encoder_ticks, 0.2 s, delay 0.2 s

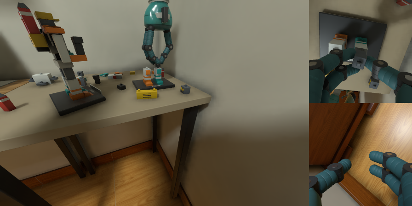R joints 41 -11 146 44 86 23 88, -127 -243 275, -62 -1 -78, 52 74 -42, 25, tips 0 -22 145, 12 21 147, -12 21 147. L joints 131 29 -97 65 -67 79 -6, 575 -34 872, 0 -1 -100, 41 -91 0, 7, tips 0 13 144, 12 -14 146, -12 -7 144. Torso joints 370. Base. Head -3 29. Camera 184 -4 918, 87 -4 -49, -4 -100 0
2518,1917,3713,2545,3030,2315,3050,25,0,-22,145,12,21,147,-12,21,147,3543,2381,944,2789,1281,2947,1983,7,0,13,144,12,-14,146,-12,-7,144,370,0,0,2048,2019,2383

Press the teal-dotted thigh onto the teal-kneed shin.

2518,1918,3713,2545,3030,2315,3050,26,0,-21,146,12,21,147,-12,21,147,3545,2381,945,2787,1283,2951,1982,17,0,19,144,12,-20,147,-12,-15,145,370,0,0,2048,2019,2383
